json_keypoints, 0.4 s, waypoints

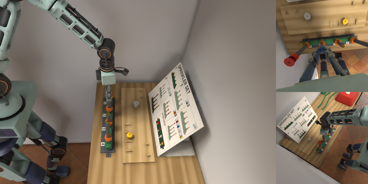R 457 111 172, 0 0 -100, 17 -99 0, 22. Base. Camera 507 -563 912, 10 69 -72, 100 -6 8
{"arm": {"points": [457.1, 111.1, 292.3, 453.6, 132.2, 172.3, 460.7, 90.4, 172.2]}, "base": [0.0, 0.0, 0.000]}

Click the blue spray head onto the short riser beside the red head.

{"arm": {"points": [457.2, 111.1, 278.1, 455.4, 121.1, 158.1, 458.8, 101.4, 158.1]}, "base": [-0.1, -0.1, 0.000]}
